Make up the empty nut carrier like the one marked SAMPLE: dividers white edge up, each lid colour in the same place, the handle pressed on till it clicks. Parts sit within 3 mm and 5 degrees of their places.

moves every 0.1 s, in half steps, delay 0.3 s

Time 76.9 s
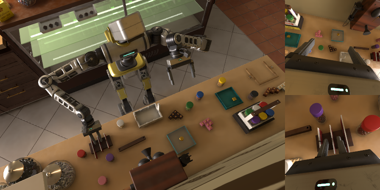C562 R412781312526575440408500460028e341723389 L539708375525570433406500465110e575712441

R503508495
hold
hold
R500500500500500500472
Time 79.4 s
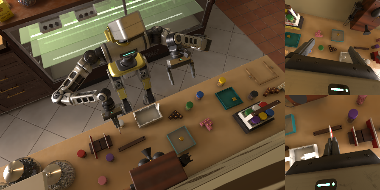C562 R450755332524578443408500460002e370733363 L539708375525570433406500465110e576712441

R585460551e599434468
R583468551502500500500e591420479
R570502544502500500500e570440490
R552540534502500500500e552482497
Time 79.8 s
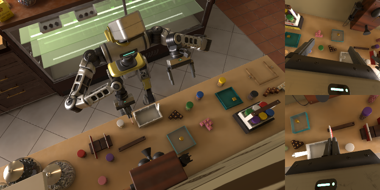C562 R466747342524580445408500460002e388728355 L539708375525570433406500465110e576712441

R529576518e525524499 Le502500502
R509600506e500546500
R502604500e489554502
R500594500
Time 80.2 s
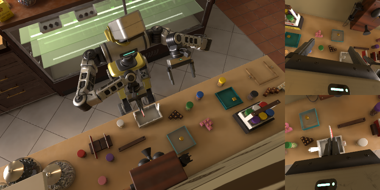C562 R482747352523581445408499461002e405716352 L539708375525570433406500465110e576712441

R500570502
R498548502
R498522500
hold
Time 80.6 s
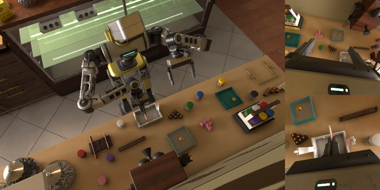C562 R483769352523581446408500461002e405727353 L539708375525570433406500465110e576712441

hold
R501504504
R501510506
R501514506502498500500
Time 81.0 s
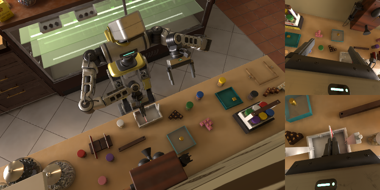C562 R483775353523581446408500461002e404731353 L539708375525570433406500465110e576712441

R500514502
R501512496
R503508495
R503508497497500497500
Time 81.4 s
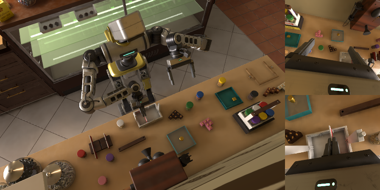C562 R483777354523581446408500460002e404732353 L539708375525570433406500465110e576712441

R500510500491500496500
R498516502489500496500
R499520504491500496500
R500520502495500497500
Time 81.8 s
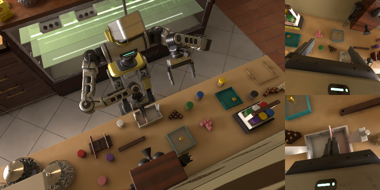C562 R483779353524580445408500460002e404733354 L539708375525570433406500465110e576712441

R500520502
R500516502
R500512502
hold
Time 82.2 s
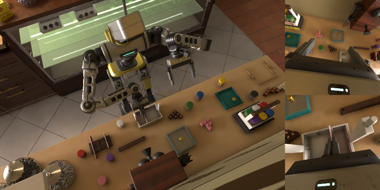C562 R483783353526576440408500460002e404736354 L539708375525570433406500465110e576712441

R500502500
hold
hold
R500502500500500500514
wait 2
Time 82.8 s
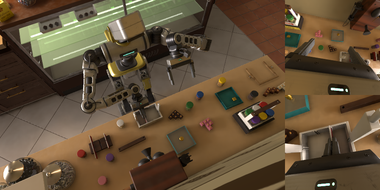C562 R483785354526576440408500460002e404737355 L539708375525570433406500465110e576712441

hold
R500490500
R500476500
R500452498
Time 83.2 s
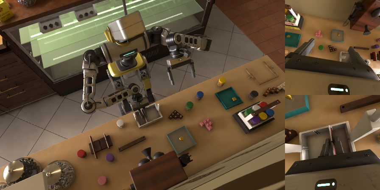C562 R483786354526576440408500460016e404738355 L539708375525570433406500465110e576712441

R500426500e504456491
R500406500
R500398500
R493398496
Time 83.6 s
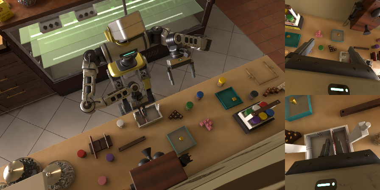C562 R483778354526576440408500460016e404735354 L539708375525570433406500465110e576712441

R482402490
R458428477500500500512
R432468463
R418504456
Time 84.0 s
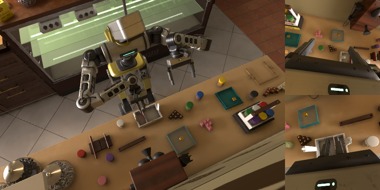C562 R482756353527576440408500460016e404724352 L539708375525570433406500465110e576712441

R414528455e387512529
R414540455e389512539
R414542455e391516550
R414542455e399512558
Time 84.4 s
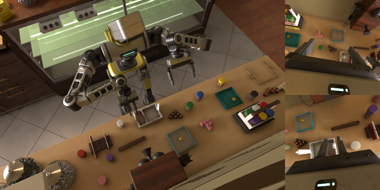C562 R467751345527576440409500460028e388720354 L539708375525570433406500465110e576712441

R414540455e406500564
R413542457
R414542455
R416540455
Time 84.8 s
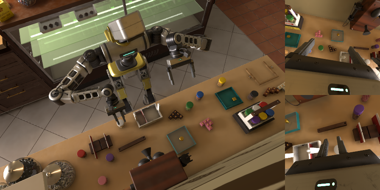C562 R448760335527576440408500460028e364723365 L539708375525570433406500465110e576712441

R417538458
R432532465
R454522476
R474512486
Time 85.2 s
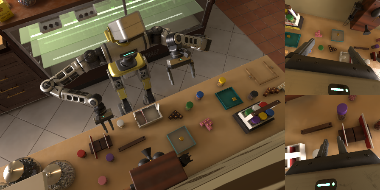C562 R427770324527576440409500460028e345722383 L539708375525570433406500465110e576712441

hold
hold
hold
R500500500
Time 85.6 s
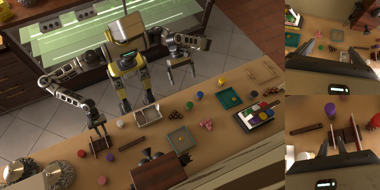C562 R420773321527576440409500460028e342721387 L539708375525570433406500465110e576712441

R500502500
R503510497
R504518489
R508530481
R509540477
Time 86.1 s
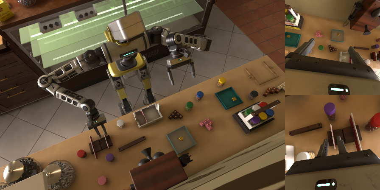C562 R420773321527575440408500460028e342721387 L539708375525570433406500465110e576712441

R511538478
R508532481
R505522485
R504516491
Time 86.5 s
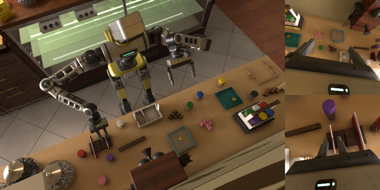C562 R422781317526576440408500460028e344723384 L539708375525570433406500465110e576712441

R503508495
hold
hold
R500500502500500502472
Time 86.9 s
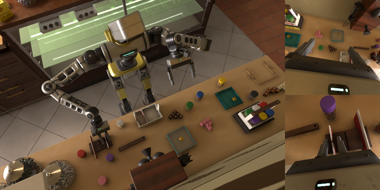C562 R423785314527576440408500460028e347726380 L539708375525570433406500465110e576712441

hold
hold
hold
hold
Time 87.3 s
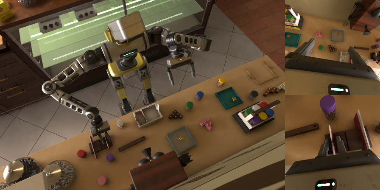C562 R423785314526576440408500460011e347726380 L539708375525570433406500465110e576712441

hold
R500484500
R502468500
R516452510
R536442522
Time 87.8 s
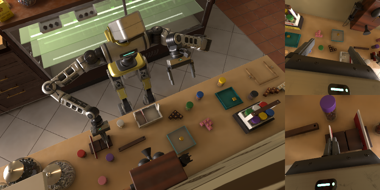C562 R423785314526576440408500460002e347726380 L539708375525570433406500465110e576712441

R554436532502502500500e522490472
R565438541e533490462
R572442546504500501500
R575446549
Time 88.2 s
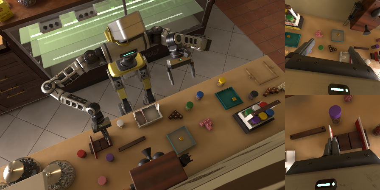C562 R428774317526576440408500460002e348724380 L539708375525570433406500465110e576712441

R580450548
R581454550502500500500
R579456550504500501500e583482448
R579454550e594474453
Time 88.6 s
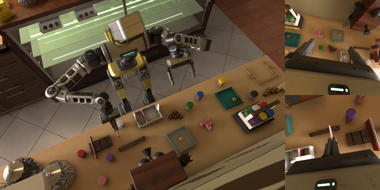C562 R444761327525577442408500460002e357723370 L539708375525570433406500465110e576712441

R579454550503500503500
R581458550
R583464551502498500500
R583478553502498500500
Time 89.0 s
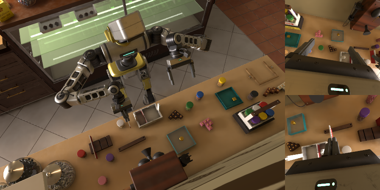C562 R464750340524579443408500460002e381718356 L539708375525570433406500465110e576712441

R577510549504500501500
R570548544
R552576534
R538590525
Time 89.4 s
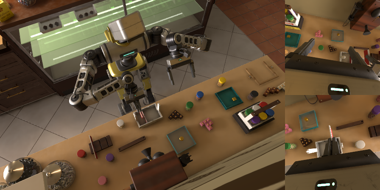C562 R482746351523580445408499460002e404715352 L539708375525570433406500465110e575712441

R529594518502498498500e527542506
R527588516
R520566512
R512542509500500500500
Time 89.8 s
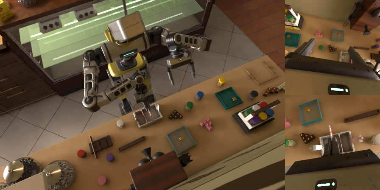C562 R491762357523581446408500460002e414721353 L539708375525570433406500465110e576712441

R505518503
R500504502
hold
hold
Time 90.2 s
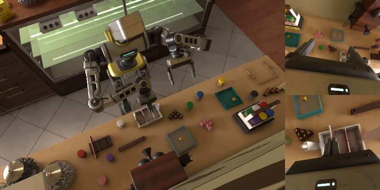C562 R495775359524581446408500460002e418729354 L539708375525570433406500465110e576712441

hold
R500506498
R500512498
R500514500502500500500
R500514498
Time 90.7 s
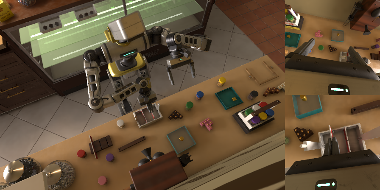C562 R495775359524581446408500460002e418729354 L539708375525570433406500465110e576712441

R501510496
R503508495498500500500
R501508496494500499500
R500510500491500496500
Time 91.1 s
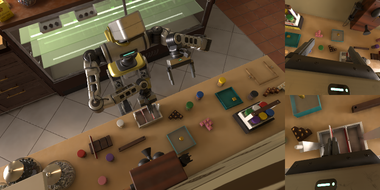C562 R495778359524582447409500460002e418730354 L539708375525570433406500465110e576712441

R500516502491500496500
R498522502493500496500
R500522502495500497500
R500520502496500499500
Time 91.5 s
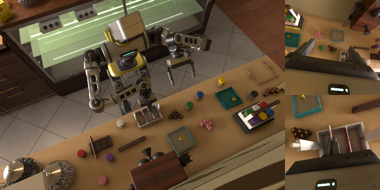C562 R495780358525578443408500460002e418731355 L539708375525570433406500465110e576712441

R500516502
R500512502
hold
hold
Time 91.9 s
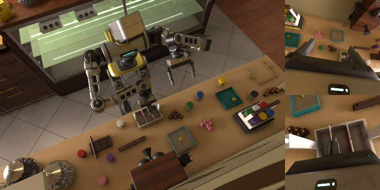C562 R495785359526576440408500460002e418735355 L539708375525570433406500465110e576712441

R500502500500500500514
hold
hold
hold
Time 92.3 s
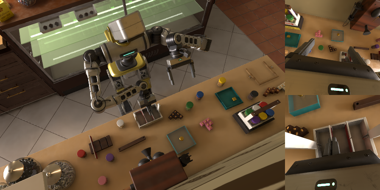C562 R495785359526576440408500460002e418735355 L539708375525570433406500465110e576712441

R500496500
R500482500
R500464500
R500436500502500500500
R498416498504500501500e498452491
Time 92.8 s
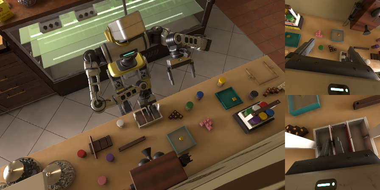C562 R495785359526576440408500460016e418735355 L539708375525570433406500465110e576712441

R487410485505500503500e480444488
R472420467509500504512
R453448443513500507500
R440478426515500507500
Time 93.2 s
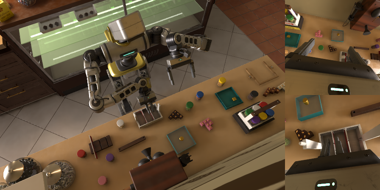C562 R495772358526577441408500460016e418728354 L539708375525570433406500465110e576712441

R434498418515500505500
R432506418515500507500
R431508420515502507500
R431508420515502507500
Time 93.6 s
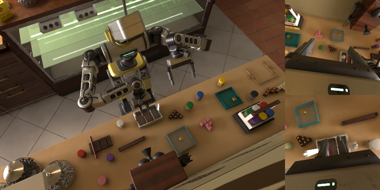C562 R485760347523583448409500460028e405721352 L539708375525570433406500465110e576712441

R427506423517500508500
R422506426517500508500
R418506433517500508500
R412508442517500508500e456492515
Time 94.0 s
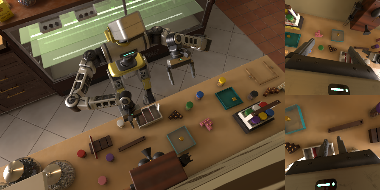C562 R470762329518589458408500460028e388721354 L539708375525570433406500465110e576712441

R407508449517500508500
R401506456517500508500
R397508465518500510500
R396508471518500510500
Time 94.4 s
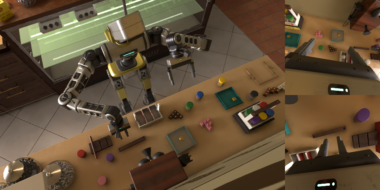C562 R452763315513595471408500460028e378721357 L539708375525570433406500465110e576712441

R396506471519500508500
R395506473519500508500
R401516475516500510500
R413524477514500509500
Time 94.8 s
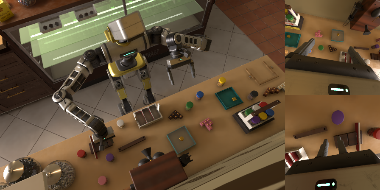C562 R429765307507599485408500460028e370720361 L539708375525570433406500465110e576712441

R442530485511500506500
R475530495
R494520499
hold
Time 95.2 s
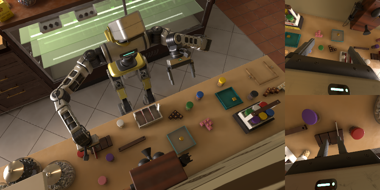C562 R408768301501600498408500460028e368720362 L539708375525570433406500465110e576712441

R500500500
hold
R500502500
R500508502
R499520506
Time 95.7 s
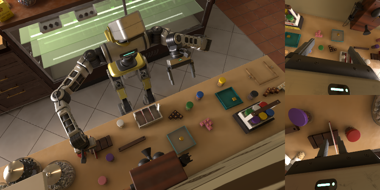C562 R404772300500600500408500460028e367721362 L539708375525570433406500465110e576712441

R496534511
R495544513
R496542511
R496536509
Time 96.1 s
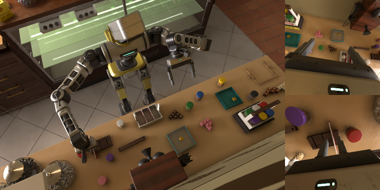C562 R404776301500600500408500460028e367722363 L539708375525570433406500465110e576712441

R496526507
R497518505
R497510503
hold
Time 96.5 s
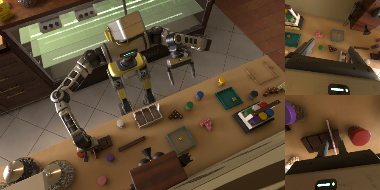C562 R403784304500600500408500460028e365725365 L539708375525570433406500465110e576712441

R500500500
R500498500502500500472
hold
hold
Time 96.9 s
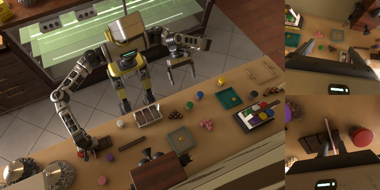C562 R403786304500600500408500460028e364726365 L539708375525570433406500465110e576712441

hold
hold
hold
R502486500
R504470501500498500500
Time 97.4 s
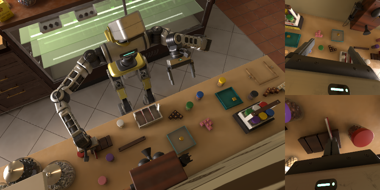C562 R403786304500600500408500460002e364726365 L539708375525570433406500465110e576712441

R516464512500492500500
R532466523500484500500
R550466535500474500500e500484498
R562464544500466500500
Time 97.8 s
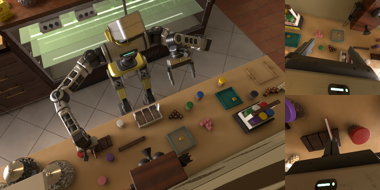C562 R404781305500600500409500457002e364724365 L539708375525570433406500465110e576712441

R568464547500464500500
R569464548502464500500
R569464548502464500500
R569464548500464498500
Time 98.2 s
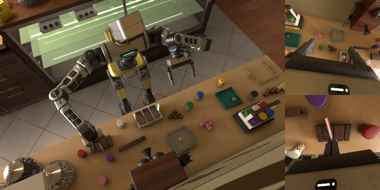C562 R415774313499600500420499440002e364722365 L539708375525570433406500465110e576712441

R569464550500464498500
R569464550502464500500
R569466548502464500500
R568464547500464500500
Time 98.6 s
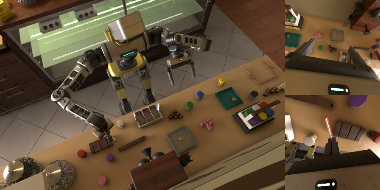C562 R432765325500600500442500419002e370720361 L539708375525570433406500465110e576712441

R568464547500464500500
R569464548500464500500e553476483
R569464548500464500500e554470485
R569464550500464500500e554460489
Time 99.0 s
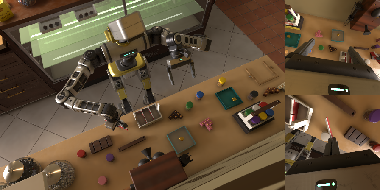C562 R445758334499600500463500407002e377718357 L539708375525570433406500465110e576712441

R567464549502464500500e561464491
R568464547502464498500e560464495
R569466548500464498500e564458499
R569466548500464500500e569462503
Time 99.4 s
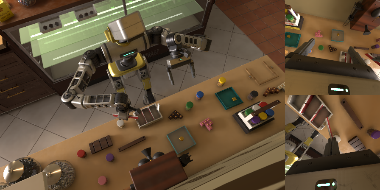C562 R461750345499600499491499400002e389711354 L539708375525570433406500465110e576712441

R569466548500464500500
R566476547500464498500e565470510
R557506541500468498500e553480509
R544542532500476500500e540502505
